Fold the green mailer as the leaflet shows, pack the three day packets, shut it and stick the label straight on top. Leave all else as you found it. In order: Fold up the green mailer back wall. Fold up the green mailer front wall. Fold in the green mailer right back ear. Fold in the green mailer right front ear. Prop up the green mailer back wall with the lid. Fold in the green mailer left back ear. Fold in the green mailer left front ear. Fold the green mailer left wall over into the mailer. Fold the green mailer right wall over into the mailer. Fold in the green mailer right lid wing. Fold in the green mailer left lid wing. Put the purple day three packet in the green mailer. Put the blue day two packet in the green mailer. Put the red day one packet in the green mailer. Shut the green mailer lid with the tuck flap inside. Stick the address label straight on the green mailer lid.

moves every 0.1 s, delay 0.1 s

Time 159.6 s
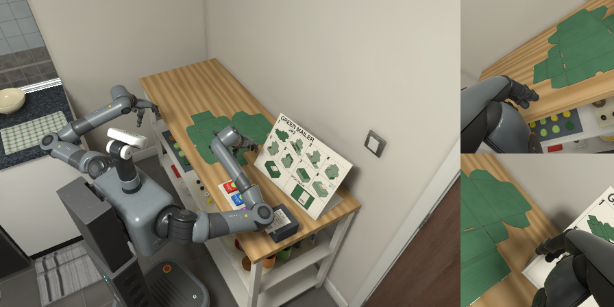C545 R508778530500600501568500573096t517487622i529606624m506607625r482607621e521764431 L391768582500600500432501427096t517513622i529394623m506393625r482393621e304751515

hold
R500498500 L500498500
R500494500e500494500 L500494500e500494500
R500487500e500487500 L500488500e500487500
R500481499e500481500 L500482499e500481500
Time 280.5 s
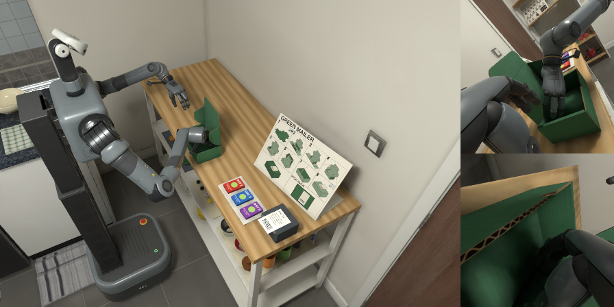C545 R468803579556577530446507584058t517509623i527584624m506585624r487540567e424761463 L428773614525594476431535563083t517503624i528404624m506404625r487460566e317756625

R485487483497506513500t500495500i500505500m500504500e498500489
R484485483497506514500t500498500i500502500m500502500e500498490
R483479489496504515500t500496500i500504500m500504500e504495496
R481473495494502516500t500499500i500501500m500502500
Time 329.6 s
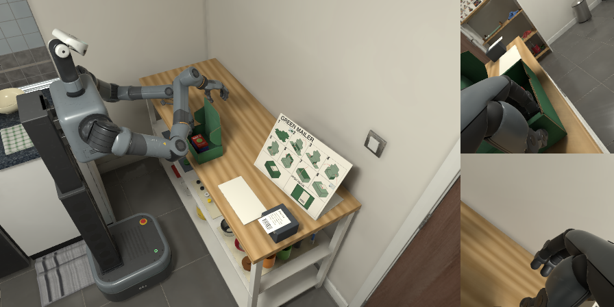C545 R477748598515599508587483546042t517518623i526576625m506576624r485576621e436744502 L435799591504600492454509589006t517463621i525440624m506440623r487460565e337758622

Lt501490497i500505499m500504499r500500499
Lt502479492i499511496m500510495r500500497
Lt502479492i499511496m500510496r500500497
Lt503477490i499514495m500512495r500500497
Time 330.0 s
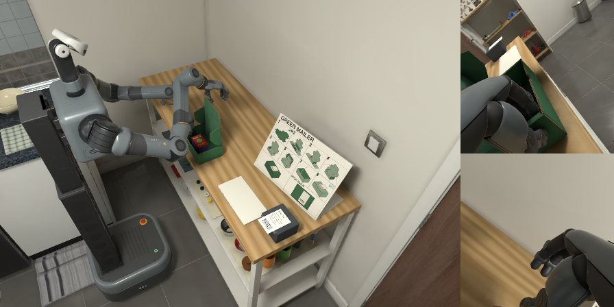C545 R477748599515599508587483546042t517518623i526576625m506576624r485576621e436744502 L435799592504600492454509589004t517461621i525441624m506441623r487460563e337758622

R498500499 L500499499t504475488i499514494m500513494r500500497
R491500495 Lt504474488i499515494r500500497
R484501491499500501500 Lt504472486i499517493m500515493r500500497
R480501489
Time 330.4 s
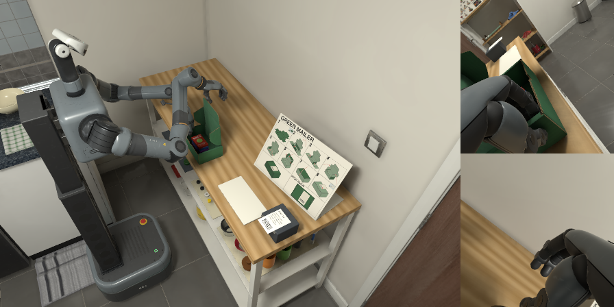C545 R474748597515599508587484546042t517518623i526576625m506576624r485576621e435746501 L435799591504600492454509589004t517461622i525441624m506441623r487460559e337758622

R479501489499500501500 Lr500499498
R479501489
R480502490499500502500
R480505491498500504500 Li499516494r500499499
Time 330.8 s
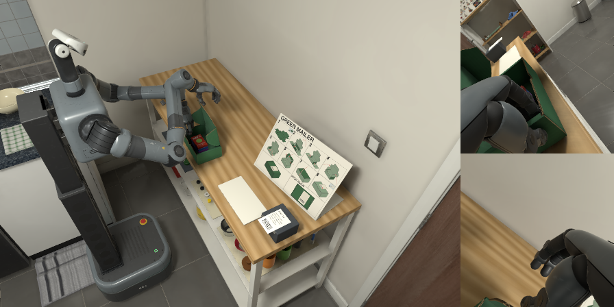C545 R466749592513599507588485546039t517521623i526576625m506576624r485576621e433749498 L435799591505600493455509589003t516461622i525442624m506441624r487459558e337758622

R481508492497500506500t500494501i500502500m500502501r500502500
R485511493496500506500t500492501 L501500501501499502500
R489515495496500506500t500489501i500501500m500501500r500501500 L501500501503499504500
R492518498497500506500t501482501i500504500m500504500r500503500 L501500500503499505500t508471486i499514494m500516492r500499499
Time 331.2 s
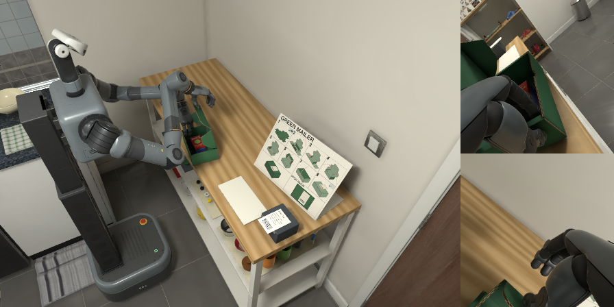C545 R460752589506600503589493546037t516524623i526577625m506577625r485578621e432751498 L435799591505600494455507589004t514462622i524443624m506440624r487458557e336758622

R495520499497500506500t502485501i500500499m500500499r500499500 L502499500503500504500
R501520501498500504500t501483500i500505500m500505500r500505500 L502499500504500504500
R505518503499500503500t501490499i500502500m500502500r500502500 L501499500504499503500
R505515503498500503500e501499499 L501499500503499502500
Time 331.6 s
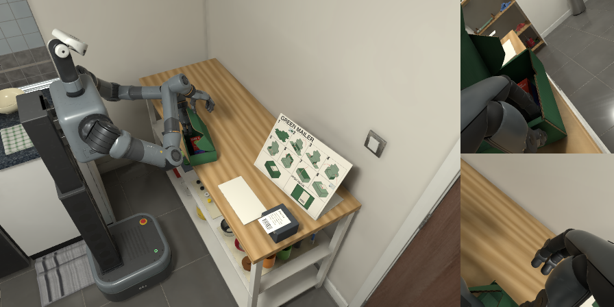C545 R459759589499600500589501546056t517509624i527581625m506581625r484581621e429753498 L435799591500600501454500589004t515462622i524443624m506440624r486457556e339757623

R504513502497500504500t501499500i500497500m500497500r500497500 Lt507473487i499512495m500515493
R504512502497500504500t500504501 L501499501501500500500t507479492i499508497m500511495
R504512502498500503500t500504501r500498500 L501499501501500499500t505486495i500505498m500508497
R502509501499500501500 L501499501501499498500t501495498i500502499m500503499
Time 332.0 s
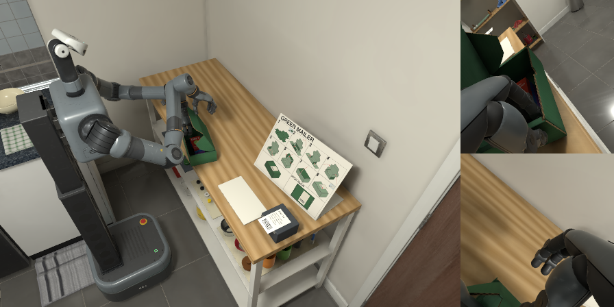C545 R461762590492600496588509546049t516513624i526579625m506579625r485579621e430752499 L435799591500600502455498589005t516463622i524443624m506440624r486457556e339756623

Rt501506500i500495500m500498500 L500499501501499497500t499500500i500499500m500499500
R500506500t501512498i499492499m500496499 L500499501501499497500t499500500
Rt501501500i500501500m500501500 L501498501502500497500
R502506501500500500500m500502500 L500492501502500496500t500500499i500499500m500500499
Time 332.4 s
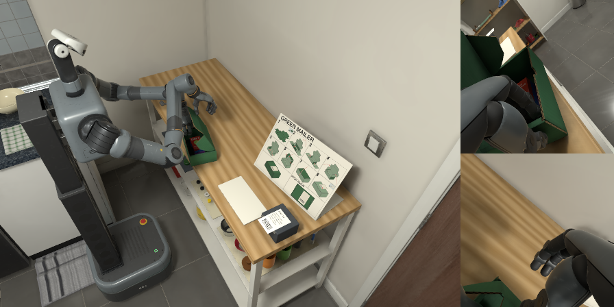C545 R460762589492600496588509546042t516516623i526573624m506576624r485579621e430752500 L435798591505600504454498589008t515465623i525441624m506438625r486457556e337757623

L499485501502500494500t501502499i500498499m500498499
L498482503499500493500t501508500i501493500m500493500r500501503
R500505500 L496483505495500493500t501508501i501493500m500493500r500501505
Rt501503500 L495490506488500495500t501506501i500495501m500496500r500501505
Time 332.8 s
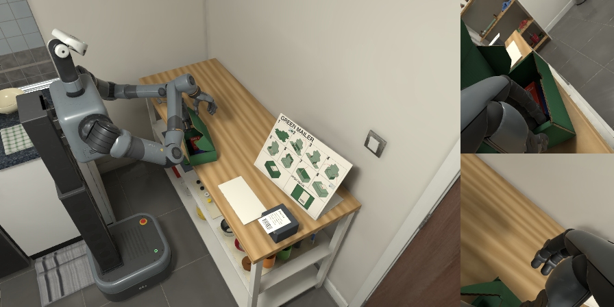C545 R460762590491599496588510546049t516513624i526578625m506579624r485579621e430752500 L434791592515599503454504589020t516470623i525435624m506432624r487458559e332756625

Rt501503500 L494498508483500497500m500501500r500501505
Rt501503500 L494502510481500498500r500501505
L494502509480500498500r500501505
Rt501504500 L495503508480500497500
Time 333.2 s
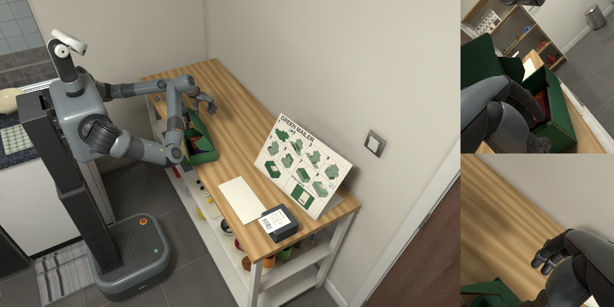C545 R460762590491600496588510546049t516513624i526578625m506579624r485579621e430752500 L432790595519595476455530584023t516473623i525434625m506433624r487459565e327759623

L496505506481500495500
L498507504482500493500
Rt502505500 L499509503483500492500
L500512502489501495500
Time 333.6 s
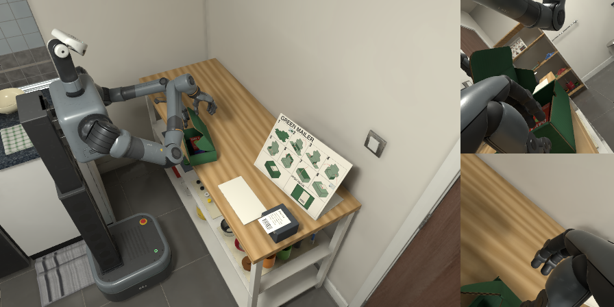C545 R460762590491600496588510546048t516514624i526578625m506579624r485579621e430752500 L430792596528583452459556572023t516473623i525434625m506433624r487459567e325763618

L501515501
Rt502505500 L501510500500500500500
L501509500
Lm500502502
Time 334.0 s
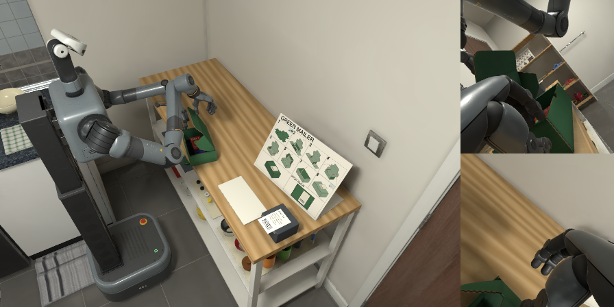C545 R460762589491600496588510546046t516516623i526578625m506579624r485579621e430752500 L430794596530580448461560570024t516473623i525433625m506432623r487459567e326764616

hold
R503505501
R506501502 L501508499501500502500
R510496503
R516492504t502502500 Lm500503502
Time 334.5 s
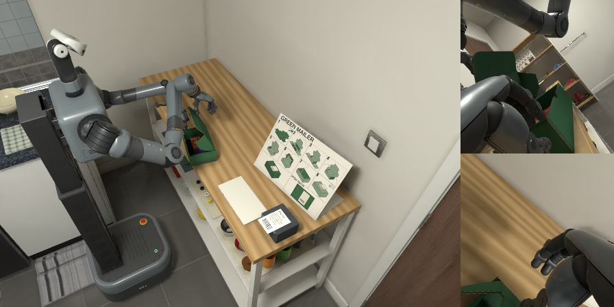C545 R461761590491600495588510546045t517517624i526578625m506579624r485579621e430752500 L430794596530580448461560570024t516473623i525433625m506431624r487459567e326764616

R521489504t502501500i500499500m500499500r500499500
R521484502501501497500 Lm500504501
R516479499503503494500t499500500i500497500m500497500r500497500 L502509499
R508471494505506489500t499502500i500498500m500499500
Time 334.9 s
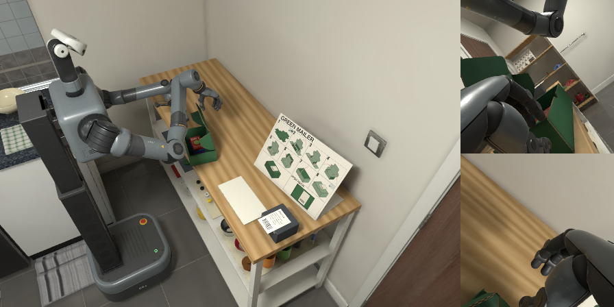C545 R469754591496600497589505545042t519519624i526577625m506577624r485577621e434747502 L430794596530580447462561570024t516473623i525433625m506431625r487459567e326764616

R501466490506507486500t499507499i500496500m500498500r500497500 Lm500505500
R492472486505506487500t499500500i500499500m500499500
R484481483504506490500t500505499i500496499m500497499r500498500 Lm500505500
R478490480503505492500t499498500i500499500m500498500r500498500e498508486
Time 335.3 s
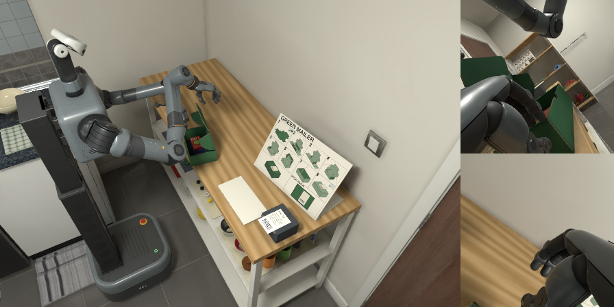C545 R466741585515599505592485535036t517522623i526574624m506575624r485575621e434748498 L430794596530579447462561570024t516473623i525434625m506432625r487459567e326764616

R474495478503504493500t500501500i500498500m500499500r500498500e497510484 Lm500506500
R472498477503503493500t500507499i500496500m500499500
R473499479502503494500t500499500i500499500m500500501r500499500
R485500488t500504500i500497500m500498500
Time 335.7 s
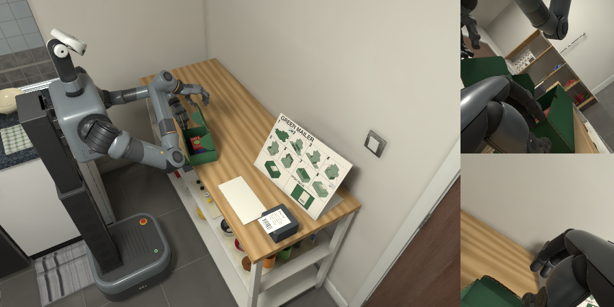C545 R454739575526596509592472529030t517526623i526570624m506574624r485573621e432753492 L430794596530579447462561570024t516473623i525434625m506432625r487459567e326764616

R496501497t500496501i500501500 Lm500506500
hold
Ri500502500
hold
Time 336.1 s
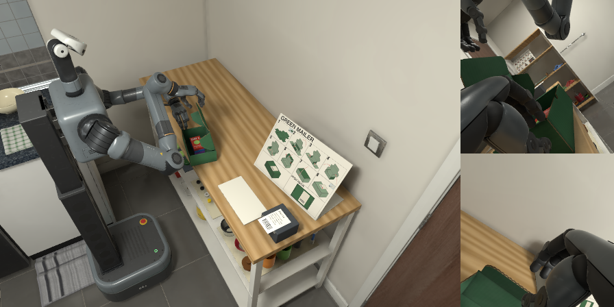C545 R452739574526596508592473529033t517522624i526572624m506572624r485572621e432753491 L430794596530579447462561570023t516473623i525434625m506433625r487459567e326764616

Lm500506499
R503502501
R504502502
R504502502
Lm500507500
hold
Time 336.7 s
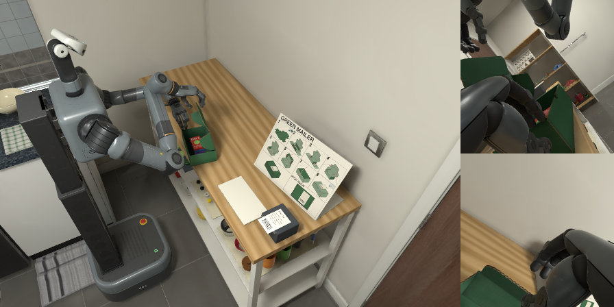C545 R453739574526596508592473529033t517522624i526572624m506572624r485572621e432753492 L430794596530579447462561570023t516473623i525434625m506433625r487459567e326764616

hold
R502511502502500496500t500501500i500498500m500498500r500498500
R503521502503500492500t500505499m500499500r500496500 Lm500507499
R504523502502500494500t500502500i500499500m500499500r500498500
R506518502t500504500i500496500m500496500r500495500
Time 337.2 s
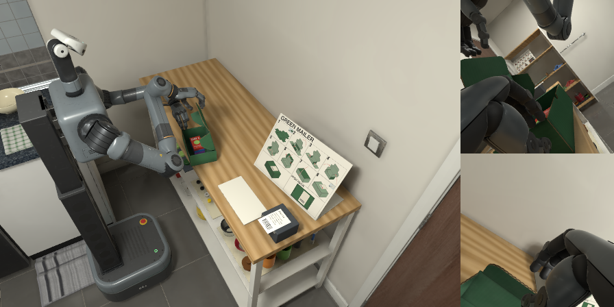C545 R453744575533594510590465528029t517525623i526570624m506571624r485570621e431755487 L430794596530579447462561570023t516473623i525434625m506433625r487459567e326764616

R507516503
R507515503i500496500m500496500e501501493
R505510501t500506499i500497500m500499500
Rt499500500i500499500m500499500
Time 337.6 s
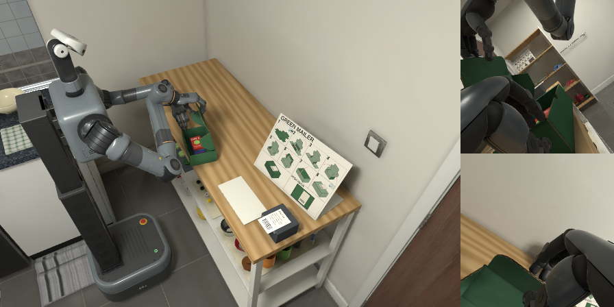C545 R455750576534593511589465528022t517528623i525566624m506567624r486566621e431756484 L430794596530579447462561570023t516473623i525434625m506433625r487459567e326764616

R502501501t500505499i500497499m500498500
Rt501511497i499493498m500496499r500495500
Rt500502500i500497500m500496500
Rt500500501i500499501m500496500r500495500
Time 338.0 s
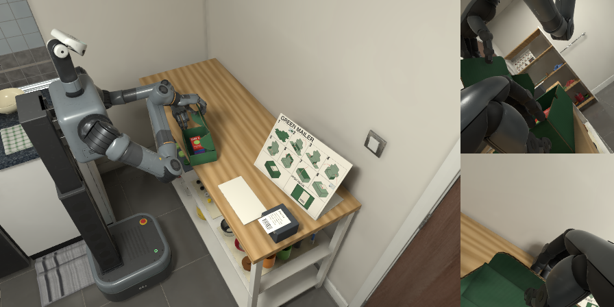C545 R455750576534594511589465528010t518536622i525561623m506564624r486563621e431756484 L430794596530579447462561570023t516473623i525434625m506433625r487459567e326764616

Ri500499501m500497501r500495500
Rt500501501i500497500m500496500r500495500
Ri500496500m500496500r501494500
Rt500503500i500496500m500495500r501494500
